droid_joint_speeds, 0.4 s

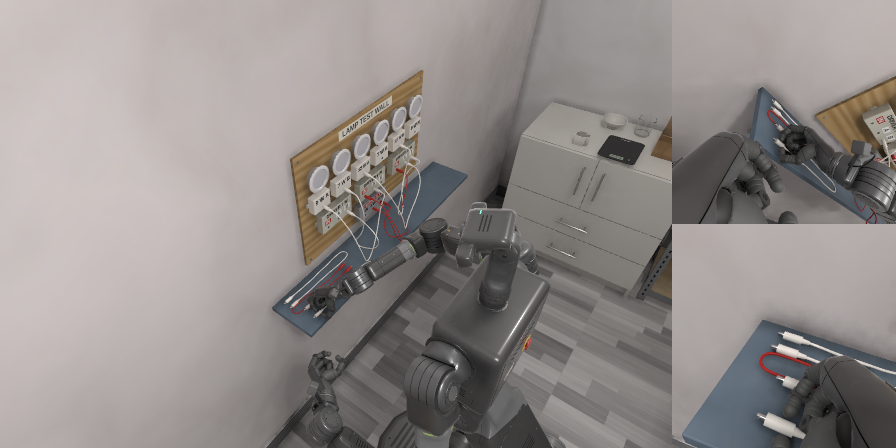R joints 66 19 -88 91 30 -56 96, 513 67 875, 1 43 -90, 100 -2 0, 8, tips 18 30 105, 18 63 107, 6 44 71, -10 41 63, -22 39 57. L joints -20 19 28 130 91 -69 49, 314 205 1009, 7 -100 -6, -94 -9 32, 9, tips 18 -30 106, 17 -65 108, 6 -43 74, -10 -40 66, -21 -39 60. Torso joints 335. Base. Camera -172 703 2149, 49 -54 -68, -77 -64 -5

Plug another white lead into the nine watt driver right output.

[0.04, 0.02, -0.05, -0.02, 0.08, 0.12, -0.08, 0.96, 0.001, 0.009, -0.003, 0.002, -0.009, -0.003, 0.001, 0.000, -0.009, 0.000, 0.000, -0.009, 0.002, 0.002, -0.003, 0.00, 0.00, 0.00, 0.00, 0.00, 0.00, -0.01, 0.90, 0.000, 0.000, 0.000, 0.000, 0.000, 0.000, 0.000, 0.000, 0.000, 0.000, 0.000, 0.000, 0.000, 0.000, 0.000, 0.002, 0.000, 0.000, 0.000]
